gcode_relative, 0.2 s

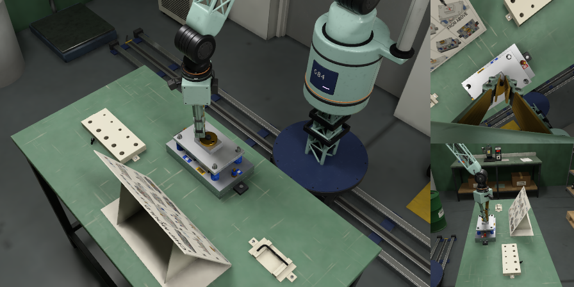R 770 -32 152, 0 0 -100, -70 -72 0, 12. Base. Camera 1390 741 1198, -44 -50 -75, -74 67 -1

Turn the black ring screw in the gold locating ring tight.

G91 G1 X-2.5 Y-1.1 Z0.7 A-0.1 B0.0 C-8.5 S0.0
